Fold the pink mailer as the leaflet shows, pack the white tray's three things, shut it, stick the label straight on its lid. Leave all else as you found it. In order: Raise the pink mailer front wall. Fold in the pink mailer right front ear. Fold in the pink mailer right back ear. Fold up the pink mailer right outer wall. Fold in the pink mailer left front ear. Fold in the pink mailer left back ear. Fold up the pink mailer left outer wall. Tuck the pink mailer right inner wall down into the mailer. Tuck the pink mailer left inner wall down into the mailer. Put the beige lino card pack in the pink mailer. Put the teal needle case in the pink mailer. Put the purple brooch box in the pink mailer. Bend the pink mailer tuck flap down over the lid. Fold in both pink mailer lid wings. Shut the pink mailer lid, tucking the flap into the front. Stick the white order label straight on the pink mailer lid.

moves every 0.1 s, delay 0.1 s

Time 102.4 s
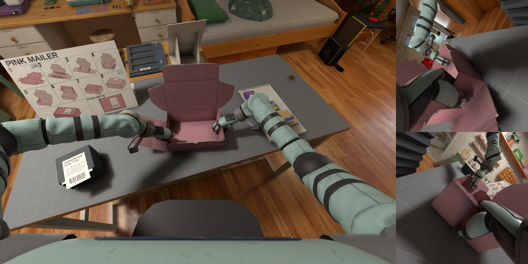C557 R528652350484599499402484491007t513533604i517551605m504554604e580603288 L469648338498597524401501488000t513468604i517457606m503457603e393572291 E500555

L499505501m500503499
L500504501t500487495
hold
hold
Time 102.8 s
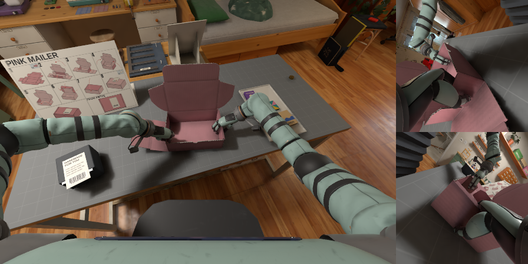C557 R528652350484599499402484491007t513533604i517551605m504554604e580603288 L469648338498597524401501487000t513468604i517458605m503457603e393572291 E500555

Rt502512496i500492497m500498499
Rt503522490i500485494m500494498
Rt505531482i499479490m500491496
hold
Rt505532481i498479490
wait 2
Ri499478489 L500499500
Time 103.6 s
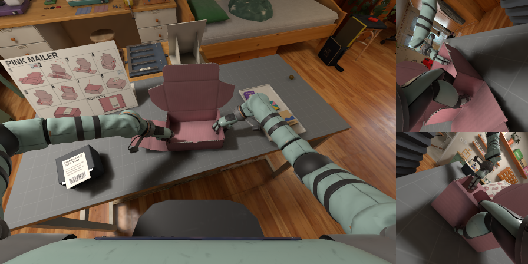C557 R528652350484599499402484491003t513535604i517550605m504551604e580603288 L469648338498597524401501487000t513468604i517458605m503458603e393572291 E500555

hold
hold
hold
L500499499
hold
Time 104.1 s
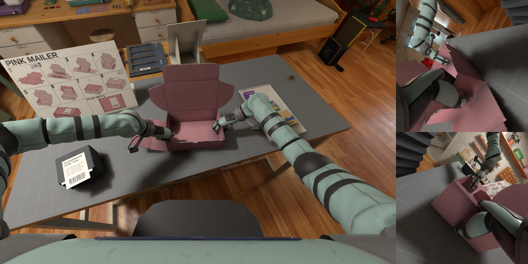C557 R528652350484599499402484491003t514535604i517550605m504551604e580603288 L469648338498597524401501487000t513468604i517457605m503457604e393572291 E500555

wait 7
Lt500492497i500508497m501502499
Lt500499500i500501500m500501500
Lt500501500i500499500m500499500
Lt500502500i499499500m499498500
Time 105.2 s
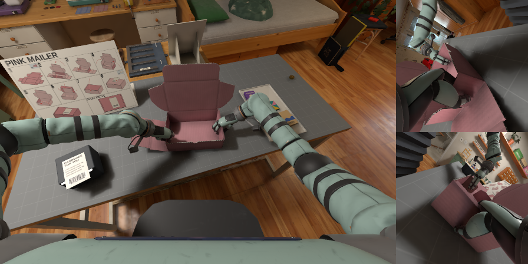C557 R528652350484599499402484491003t513535604i517550605m504551604e580603287 L469648338498597524401501488000t513469604i518456606m503457604e393572290 E500555

Lt500502500i499498500m500498500
Lt500502500i500495501m500497500
Lt500507500i500487499m500491500
Lt500512500i500480497m500487501
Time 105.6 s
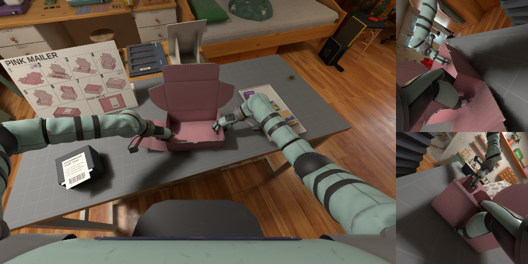C557 R528652350484599499402484491003t514535604i517550605m504551604e580603287 L469648338498597524401501488003t513471604i517456606m503454604e393572290 E500555

Lt500509500i500484497m500489501
R500502499 L501498499i501493500m500493501
Li501500501
hold
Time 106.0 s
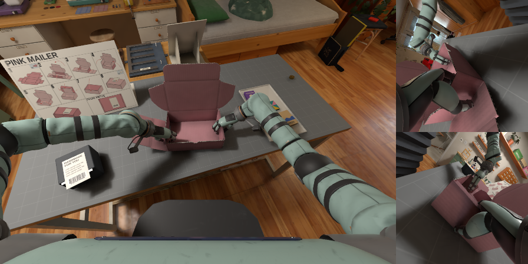C557 R528652350484599499402484491003t514535604i517550605m504551604e580603287 L469648337498597524401501488028t513481604i518438605m503441605e393572290 E500555

Lm501499500
hold
hold
L500497506502500500500
L501495512504501500500
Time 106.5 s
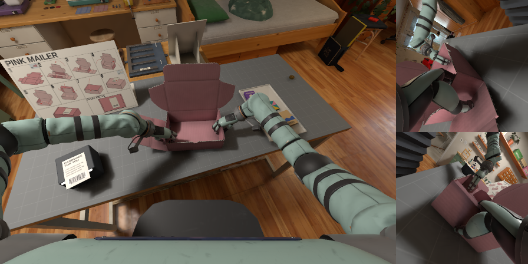C557 R528652350484599499402484491003t514535604i517550605m504551604e580603287 L469648338498597525401501488029t513481604i518440605m504440605e393572290 E500555

L501494515505501500500
L499495517506501500500
L499496517507501501500
L499496517507500501500
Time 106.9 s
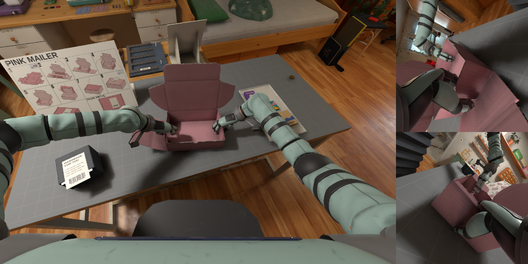C557 R528652350484599499402484491003t514535604i517550605m504551604e580603287 L469646345498594533401502489029t513481604i518440605m504440605e394572292 E500555

L499497517506500500500
L499498516505501500500
L500499509
hold
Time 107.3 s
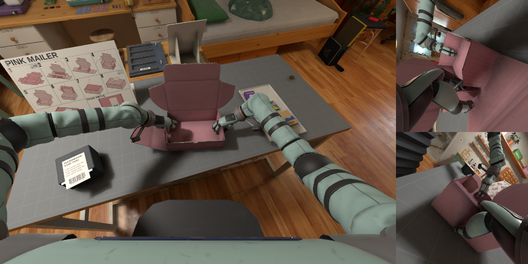C557 R528652350484599499402484491003t514535604i517550605m504551604e580603287 L468645353498592540400502491029t513481604i518440605m504440605e396572293 E500555

hold
Rm500494498
Rt505530482 Lt500499500i500502500m500502500
Rt505528484i499480490m500495498 Lt500496500i500504500m500505500
Rt505527485i499481491
Rt504526486m500496498 Li500504500m500505500
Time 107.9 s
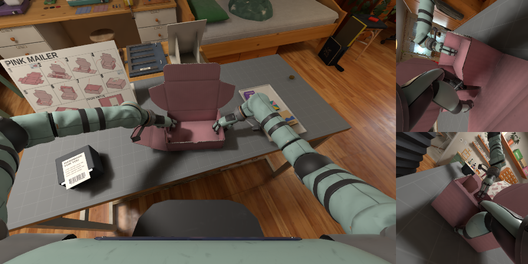C557 R528652350484599499402483491004t514535604i518550605m504551604e580603287 L468646353498592540400502490024t513479604i518442605m504443605e396572293 E500555

Rt504525487i497482492m500496499 Lt500497500i500504500m500505500
Ri496483492m500497499 Li500504500m500505500
Rt503524488 Lt500497500i500504500m500505500
Lt500497500i500504500m500505500
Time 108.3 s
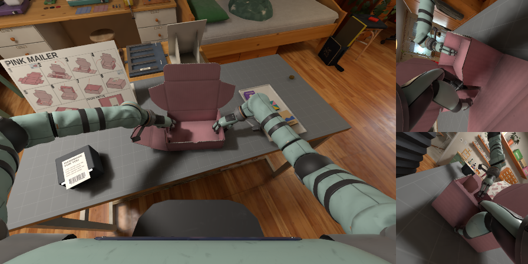C557 R528652350484599499402483491004t513535604i516551605m504552604e580603287 L468645353498591540400502490015t513476604i518447605m504449605e396572294 E500555

Lt500497500i500504500m500505500
Lt500497500i500504500m500505500
Lt500497500i500504500m500505500
Lt500497500i500504500
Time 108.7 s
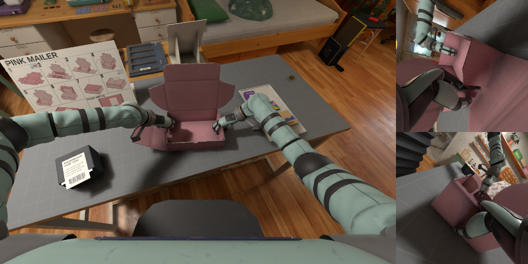C557 R528652350484599499402483491004t514535604i518550605m504552604e580603287 L468646353498592540400502490007t513473604i518452605m504455605e396572293 E500555

Lt500497500i500505500
Lt500501500i500505500m500500499
Lt500492498i499505498m500504498
Lt501482493i499509494m500507496
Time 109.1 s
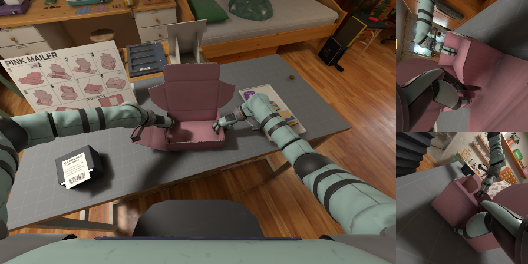C557 R528652350484599499402484491004t514535604i518550605m504552604e580603287 L468646353498592540400502490002t513472604i518457606m504456605e396572293 E500555

Lt503475489i499513492m500510495
L500501498i499512493
L500504496m502511495
L500506496
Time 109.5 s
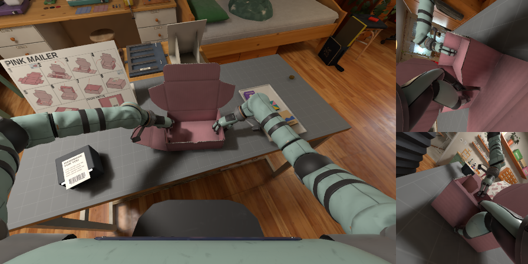C557 R528652350483599499402483491004t514535604i518550605m504552604e580603287 L468646352498591540400502491000t512468603i516459603m501457605e396572293 E500555

R501503499 L501506496
R501506499500501501500
R501509499 L500503498
R501512500499501500500t502524488i499485494m500496498
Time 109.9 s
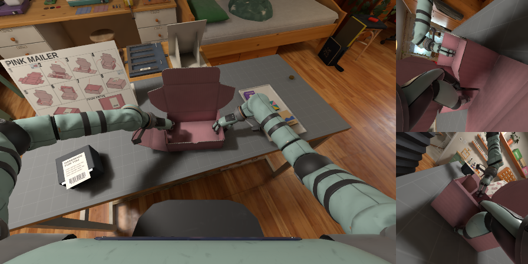C557 R528653350483599499402483492004t514534604i518550605m504552604e580603288 L469648352498591541400502491000t511468603i516459603m501458605e396574293 E500555

R501514500499501500500
R501514499
hold
R501514500
hold
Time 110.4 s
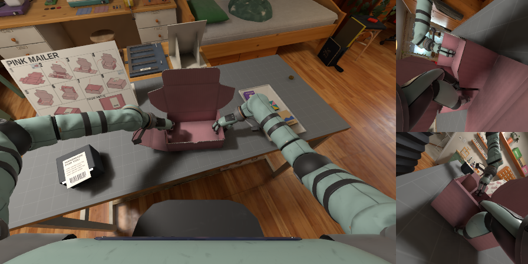C556 R528653351484599499402484493004t514535604i518551605m504552604e580603289 L469648352498591541400502491000t511468603i516459603m501458605e397574294 E500555

R501510500
R501507500
hold
hold
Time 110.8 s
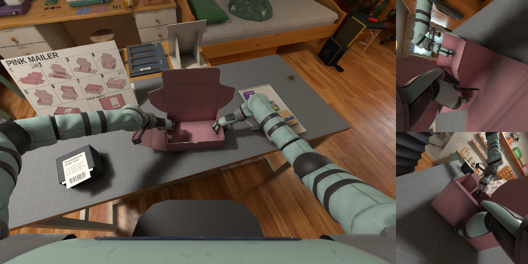C557 R528653351484599499402484493004t514535604i518551605m504552604e580603288 L469648352498591541400502491000t512468603i516459603m501458605e397574294 E500555

L500499501500500500500t504478490i500511495m503511494
hold
hold
hold
R501507499 L501501499t502476489
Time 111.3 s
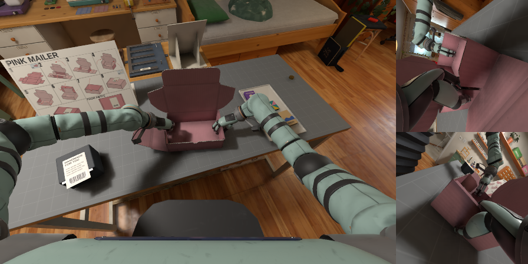C557 R528653350484599499402484493004t513535604i518551605m504552604e580603288 L469648352498591541400502491000t513469604i522460603m504458605e397574294 E500555

L501499501500500500500
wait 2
L500500500
Lt502482493m500508496
Lt501494498i498503499m500503499
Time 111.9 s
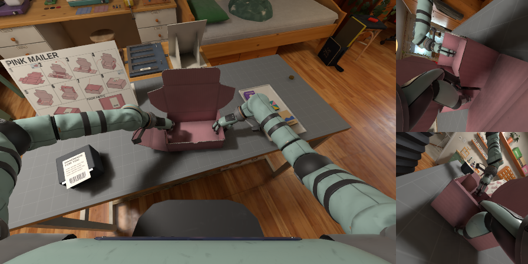C557 R528653350484599499402484493004t513535604i518551605m503552604e580603288 L469647352498591542400502491000t513469604i522460604m504458605e397574294 E500555

Lt500501500i500499500m500499500
Li501498500
Lt500501500i501498500m500498500
Lt500502500i501498500m500498500
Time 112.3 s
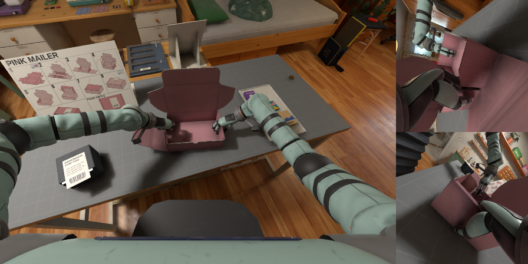C557 R528653350484599499402484493004t513535604i518551605m503552604e580603288 L469648352498591541400502491001t513471604i522459604m503457605e396574294 E500555

Lt500505500i501492501m500490500
Lt500511500i499486501m501484499
Lt500512500i498483501m500484500
Lt500507500i496488501m500490500
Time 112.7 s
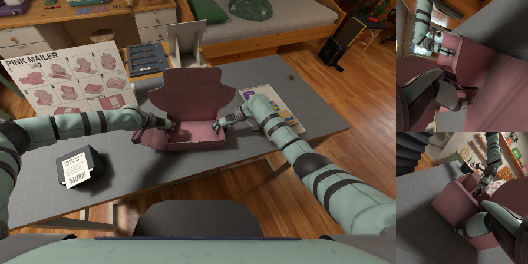C557 R528653350483599499402483493004t513535603i518551605m503552604e580603288 L469648352498591541400502491015t513476604i523451605m503448605e396574293 E500555

hold
Li497497500m500499500
Lt500502501
hold
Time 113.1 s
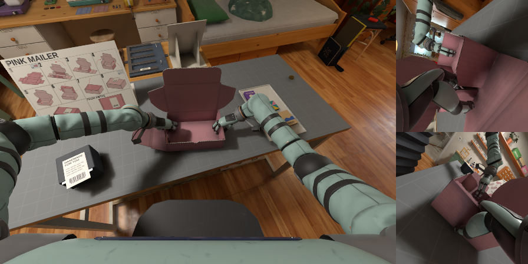C557 R528653350483599499402483493004t513535603i518551605m503552604e580603288 L469648352498591541400502491032t513483604i518438605m503438605e396574293 E500555

L500498500
L500494497499499500500
L500488494
L499476491
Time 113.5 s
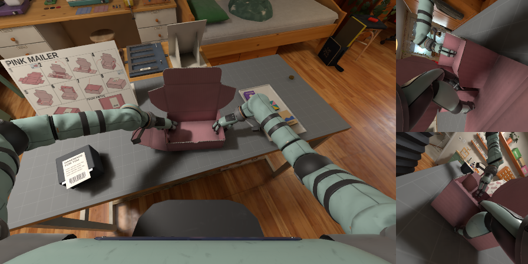C557 R528653350483599499402483493004t513535603i518551605m503552604e580603288 L469646351498591541401502490033t513484605i518438605m503438605e396574293 E500555

L496464490499500500500t500500499
L493457489497497499500
L490456489495495497500
L485465490494493496500
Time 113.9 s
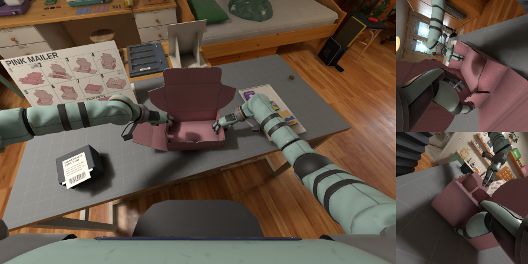C557 R528653350483599499402483493004t513535603i518551605m503552604e580603288 L465628346498593537401504485033t513484604i518438605m503438605e387562289 E500555

L479477491494492495500
L470488493492490494500
L462497494491488493500
L453504494489486492500
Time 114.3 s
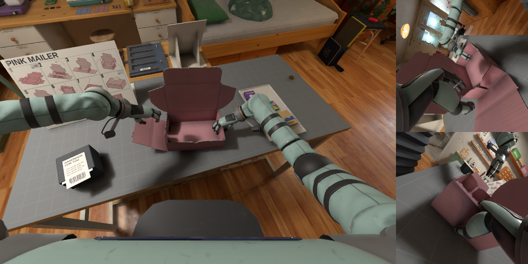C557 R528653350483599499402483493004t513535603i518551605m503552604e580603288 L455622342501596528404509472033t513484604i518438605m503438605e381556283 E500555

L446508494487484491500
L450510495489485492500
L459512495491488494500
L471518496494492495500
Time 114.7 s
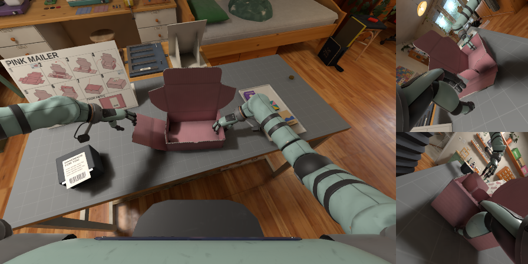C557 R528653350483599499402483493004t513535603i518551605m503552604e580603288 L433626339508599513415514450033t513484604i518438605m503438605e374553271 E500555

L481524498496495497500
L490526499
L498523500
L506512501
